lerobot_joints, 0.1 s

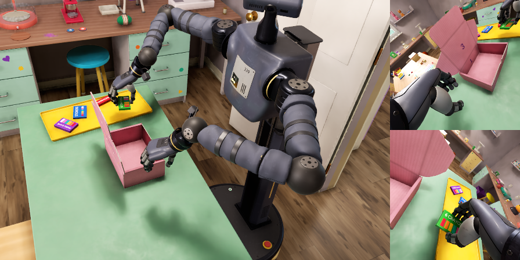R joints 78 70 -92 127 43 -72 78, 482 -288 956, 0 0 -100, 98 -20 0, 44, tips 15 16 124, 21 75 126, 4 75 125, -12 75 122, -27 71 109. L joints 90 61 -92 120 77 -53 34, 489 158 1024, -7 -12 -99, -85 53 0, 37, tips 15 -21 124, 21 -73 125, 4 -73 125, -13 -73 122, -28 -75 109. Torso joints 723. Base. Camera 780 917 1853, -36 -67 -64, -91 42 7
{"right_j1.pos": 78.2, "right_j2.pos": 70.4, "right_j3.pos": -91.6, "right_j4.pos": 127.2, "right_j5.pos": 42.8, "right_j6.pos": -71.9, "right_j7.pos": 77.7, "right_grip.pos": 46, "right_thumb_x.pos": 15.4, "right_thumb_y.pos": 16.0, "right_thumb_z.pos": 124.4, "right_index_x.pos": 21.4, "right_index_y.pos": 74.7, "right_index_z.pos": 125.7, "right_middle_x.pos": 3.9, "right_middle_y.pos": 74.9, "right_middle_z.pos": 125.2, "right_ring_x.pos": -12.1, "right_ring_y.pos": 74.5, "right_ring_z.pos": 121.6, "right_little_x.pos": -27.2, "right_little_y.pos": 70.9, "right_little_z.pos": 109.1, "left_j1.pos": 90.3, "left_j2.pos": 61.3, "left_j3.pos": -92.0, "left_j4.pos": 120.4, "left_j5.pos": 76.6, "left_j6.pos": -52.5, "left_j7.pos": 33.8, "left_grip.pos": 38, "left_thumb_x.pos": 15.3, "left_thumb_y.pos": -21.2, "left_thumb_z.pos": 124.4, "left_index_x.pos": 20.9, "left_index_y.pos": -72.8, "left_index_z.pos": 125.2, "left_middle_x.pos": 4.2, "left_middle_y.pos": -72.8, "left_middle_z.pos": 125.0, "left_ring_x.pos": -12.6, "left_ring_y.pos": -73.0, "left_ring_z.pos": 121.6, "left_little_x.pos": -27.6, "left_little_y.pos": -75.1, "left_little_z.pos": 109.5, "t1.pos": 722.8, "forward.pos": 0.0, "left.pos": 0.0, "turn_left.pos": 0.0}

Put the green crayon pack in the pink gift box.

{"right_j1.pos": 81.2, "right_j2.pos": 67.6, "right_j3.pos": -92.8, "right_j4.pos": 126.9, "right_j5.pos": 45.0, "right_j6.pos": -69.3, "right_j7.pos": 73.0, "right_grip.pos": 30, "right_thumb_x.pos": 15.5, "right_thumb_y.pos": 28.3, "right_thumb_z.pos": 122.6, "right_index_x.pos": 21.2, "right_index_y.pos": 67.3, "right_index_z.pos": 124.6, "right_middle_x.pos": 3.9, "right_middle_y.pos": 71.0, "right_middle_z.pos": 124.3, "right_ring_x.pos": -12.7, "right_ring_y.pos": 72.6, "right_ring_z.pos": 121.7, "right_little_x.pos": -27.2, "right_little_y.pos": 70.7, "right_little_z.pos": 109.1, "left_j1.pos": 90.4, "left_j2.pos": 61.4, "left_j3.pos": -91.9, "left_j4.pos": 120.3, "left_j5.pos": 76.8, "left_j6.pos": -52.5, "left_j7.pos": 33.6, "left_grip.pos": 38, "left_thumb_x.pos": 15.4, "left_thumb_y.pos": -21.0, "left_thumb_z.pos": 124.4, "left_index_x.pos": 20.9, "left_index_y.pos": -72.2, "left_index_z.pos": 125.3, "left_middle_x.pos": 4.2, "left_middle_y.pos": -72.7, "left_middle_z.pos": 125.0, "left_ring_x.pos": -12.6, "left_ring_y.pos": -73.0, "left_ring_z.pos": 121.7, "left_little_x.pos": -27.7, "left_little_y.pos": -75.0, "left_little_z.pos": 109.5, "t1.pos": 722.2, "forward.pos": 0.0, "left.pos": 0.0, "turn_left.pos": 0.0}
